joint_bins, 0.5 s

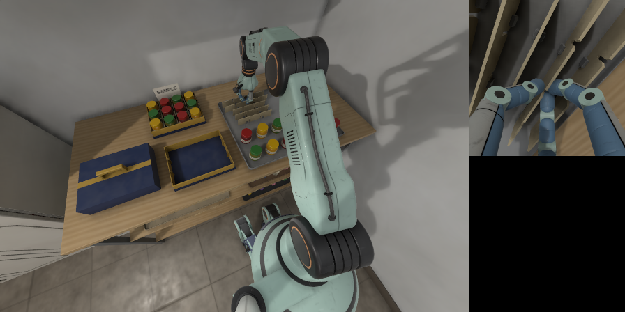R joints 11 45 61 2 64 -11, 605 -120 864, -1 0 -100, 100 -2 -1, 5, tips 0 -12 147, 8 5 147, -9 6 147. Torso joints 203. Base. Camera 36 185 1433, 44 -19 -88, -39 -92 0

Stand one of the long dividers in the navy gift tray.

128 122 125 128 136 128 1 128 140 122 114 120 119 139 121 120 128 128 128 128
